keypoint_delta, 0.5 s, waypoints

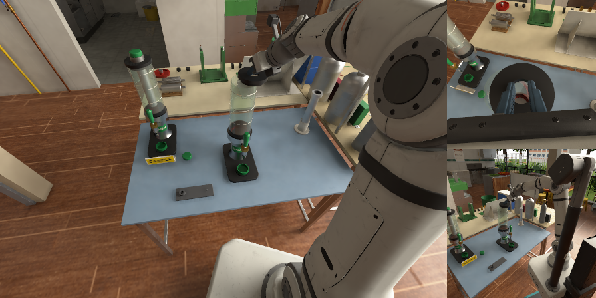R 107 320 628, -34 69 63, 88 0 48, 21. Base. Camera 1544, 0 76 65, 100 0 0

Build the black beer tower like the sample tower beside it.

R488503497489496499510494510 B500500500
